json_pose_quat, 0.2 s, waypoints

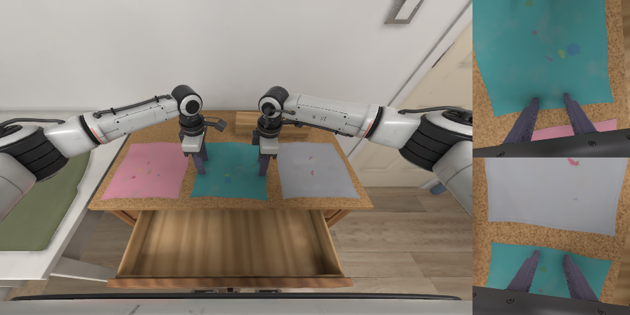R 511 -93 814, 0 0 -100, -100 4 0, 49. L 520 122 814, 0 0 -100, -100 4 0, 51. Base. Head 0 50. Camera 147 0 1299, 64 0 -77, 0 -100 0
{"right": {"position": [0.511, -0.093, 0.814], "rotation": [0.001, 0.693, -0.721, -0.001], "gripper": 0.049}, "left": {"position": [0.520, 0.122, 0.814], "rotation": [0.001, 0.694, -0.720, 0.001], "gripper": 0.051}, "base": [0.000, 0.000, 0.000], "head": [-0.001, 0.875]}

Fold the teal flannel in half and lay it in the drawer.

{"right": {"position": [0.511, -0.093, 0.810], "rotation": [0.001, 0.698, -0.716, -0.001], "gripper": 0.050}, "left": {"position": [0.520, 0.122, 0.810], "rotation": [0.001, 0.692, -0.721, 0.002], "gripper": 0.048}, "head": [0.002, 0.873]}
